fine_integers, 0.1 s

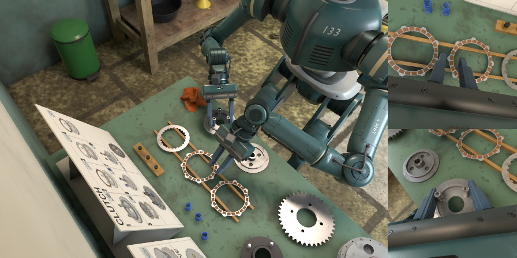R 409 -49 53, 44 64 -63, 82 -57 0, 57. L 540 71 64, 60 -4 -80, -4 -100 1, 24. Base. Camera 886 377 889, -38 -45 -81, -77 64 0
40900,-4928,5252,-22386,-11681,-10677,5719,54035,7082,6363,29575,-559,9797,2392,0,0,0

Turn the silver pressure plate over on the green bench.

40898,-4921,3657,-22440,-11758,-10684,4723,54351,7088,5663,29575,-559,9797,2392,2,-1,0
